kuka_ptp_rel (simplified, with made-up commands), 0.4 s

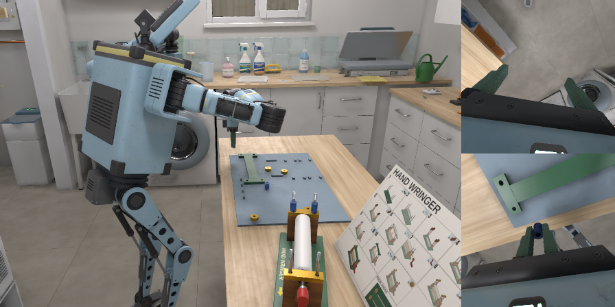R joints 86 47 -81 127 -107 93 124, 361 -180 101, 1 0 -100, -72 -70 -1, 18. L joints 122 63 -79 117 -72 108 -122, 388 304 335, 0 0 -100, 0 100 0, 110. Torso joints 471. Base. Camera -684 -1320 689, 62 69 -38, 74 -67 -1

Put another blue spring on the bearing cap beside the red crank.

R: PTP_REL {A1 -0.09, A2 0.47, A3 0.04, A4 0.29, A5 -0.04, A6 -0.21, A7 -0.17}
R: GRIP(0.0)
L: PTP_REL {A1 0.17, A2 -0.30, A3 0.04, A4 0.23, A5 0.18, A6 0.07, A7 0.56}
SET_base({forward -10.9, left -19.8, turn_left -3.68})
